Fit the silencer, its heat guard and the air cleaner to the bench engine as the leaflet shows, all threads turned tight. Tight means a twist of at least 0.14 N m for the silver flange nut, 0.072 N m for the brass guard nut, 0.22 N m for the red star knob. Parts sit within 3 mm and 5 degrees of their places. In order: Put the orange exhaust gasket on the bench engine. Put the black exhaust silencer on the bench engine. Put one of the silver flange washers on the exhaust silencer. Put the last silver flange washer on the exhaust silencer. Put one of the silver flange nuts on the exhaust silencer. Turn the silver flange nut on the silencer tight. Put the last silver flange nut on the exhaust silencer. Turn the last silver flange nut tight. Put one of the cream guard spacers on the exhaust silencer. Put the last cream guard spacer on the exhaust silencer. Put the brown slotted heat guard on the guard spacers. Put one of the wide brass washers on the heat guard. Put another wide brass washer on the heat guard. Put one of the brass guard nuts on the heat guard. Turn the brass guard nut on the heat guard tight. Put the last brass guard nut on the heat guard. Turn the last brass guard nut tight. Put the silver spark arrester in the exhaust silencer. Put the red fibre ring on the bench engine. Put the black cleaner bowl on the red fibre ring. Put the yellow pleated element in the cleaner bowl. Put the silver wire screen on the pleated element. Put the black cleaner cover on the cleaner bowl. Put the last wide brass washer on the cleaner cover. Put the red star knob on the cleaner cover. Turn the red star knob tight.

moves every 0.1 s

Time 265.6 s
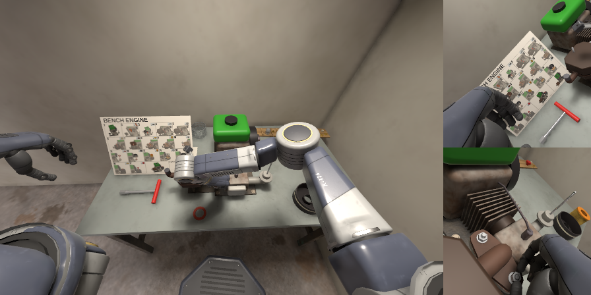C547 R498644328494600505587503548005t516532606i518561607m507543566r491540559l478539554e549569311 L400581303501600500475500403035t515478624i521428626m504428625r487427621l472426610e384594238 E505547

R502499500502451497500t501503500i500497501m499500508r499500507l500500506
R502499500501454499500t501502499i500499500r499500506e525480501
R502500499500461499500t501505498i500497499m500501504r500501503l501500503
R501500499500477500500t501507497i501495497m500500497r500500497l501501497
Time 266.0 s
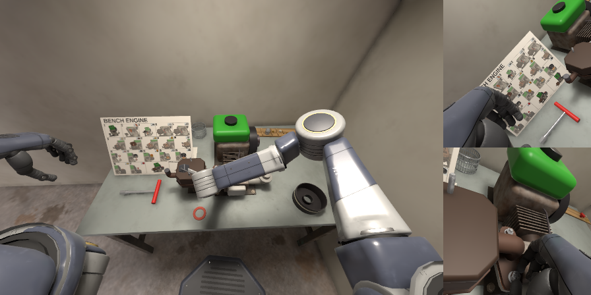C547 R498644328494600502545500589003t517534606i518560607m506543573r490540565l478539559e559560312 L399581303501600500475500403035t515478624i521428626m504428625r487427621l472426610e384594238 E505547

R500499499500495501500m500500497r500500497l501501497
R500499499500517500500i501495498m500500497r500500497l501500498e487506501
R499499499500535500500t501504499i501496499m500500497r500500497l500500498e474512501
R499500499500545501500t502505498m500500497
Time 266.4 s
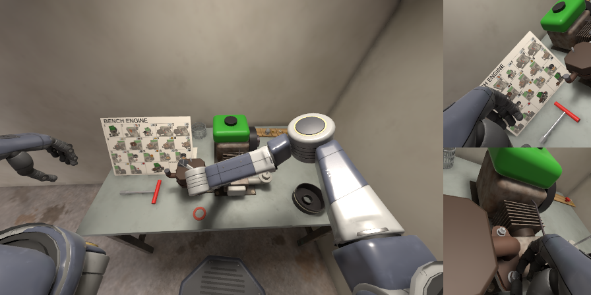C547 R498645328494600503561501579002t516535606i518559607m506543569r490540561l479540555e555563312 L399581303501600500475500403035t515478624i521428626m504428625r487427621l472426610e384595238 E505547

R500500499499549502500t502506497i501495498m500500497r500500497l500500498e475520498
R501500499497545504500t502507496m500500497r500501497l500501498
R501500499497538506500t502505497i501496498m500500498r500500498
R502499500498527506500t501502499i500499499m500500501r500500501l500500501
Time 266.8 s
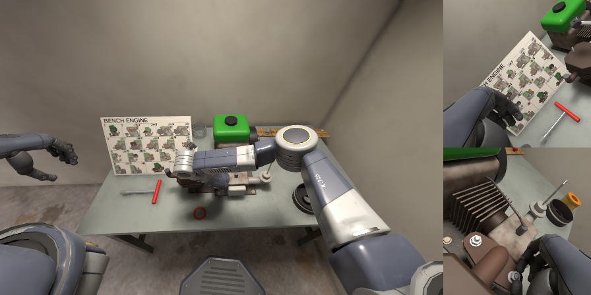C547 R498644327490599505597509521002t516534606i519559607m506543565r490541558l478541553e549571311 L400581303501600500475500403035t515478624i521428626m504428625r487427621l472426610e384594238 E505547

R502499500500513503500t500499500i500501500
R502500500501488497500t500498500i499503500e497492501
R502500500502465492500
R502500500503453493500e509482502
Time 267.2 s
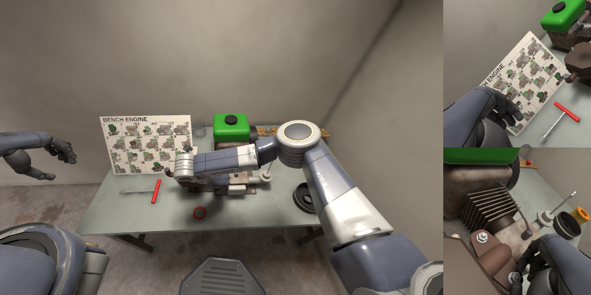C547 R498643328494600505587503548005t516533606i518562607m506543567r490540559l478540554e549567311 L400580303501600500475500403035t515478624i521428626m504428625r487427621l472426610e384593239 E505547

R502500500502451497500t501500500i500497501m500500508r500500507l501499506
R502499500501455499500t502502499i500499500m500500507r500500506l501499505e525482501
R502499499501461500500t502505499i501497499m500501503r500500503l500500502
R501500499500476500500t501508497i501495497m500500497r500500497l500500497
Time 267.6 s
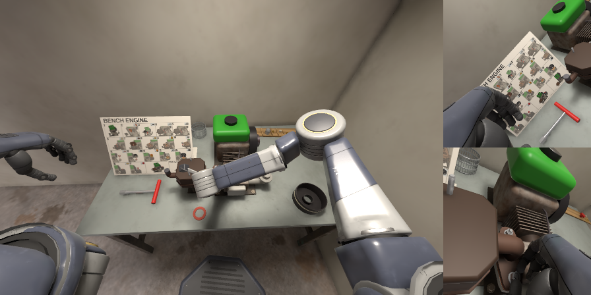C547 R498644328494600503545500589003t518533606i518560607m506543573r490540565l479539559e559560311 L399581303501600500475500403035t515478624i521428626m504428625r487427621l472426610e383594238 E505547

R501500499500494500500t501508497i501494497r500500497l501500497
R500499500500517501500m500500497r500500497l501501498e487506501
R499500499500536501500m500500497r500500497l501501498e474512501
R500500499500546501500i501495498m500500497l500500498
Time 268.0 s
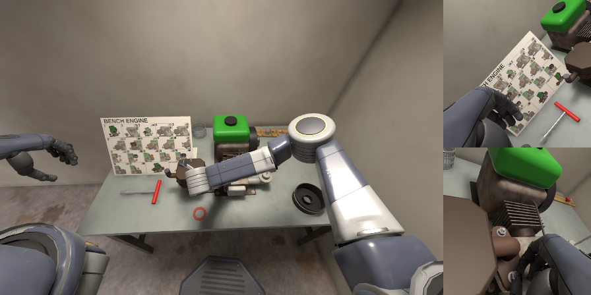C547 R498644328494600504568501573001t517535606i518559606m506543568r491540560l479540555e555562312 L399581303501600500475500403035t515478624i521428626m504428625r487427621l472426610e384594239 E505547

R500500499499549501500m500500497r500500497l500500498e475520498
R500500499497545504500
R501500499497538507500t501505498i500496499m500500498l500500499
R502500499498527506500t500502499i500499499m500500501r500500501
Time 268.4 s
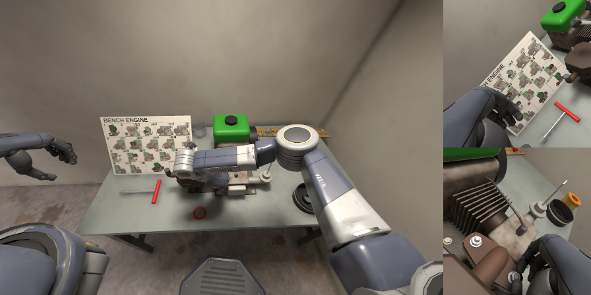C547 R498644328491599505596508525001t517535606i518559607m506543565r491540558l479540553e549570311 L400581303501600500475500403035t515478624i521428626m504428625r487427621l472426610e384594239 E505547

R502500499499513502500t500499500i500501500l500500501e500503499
R502501499501488497500t501498500i500503500
R502501500503465493500t501498500e498487501
R502500500503454493500
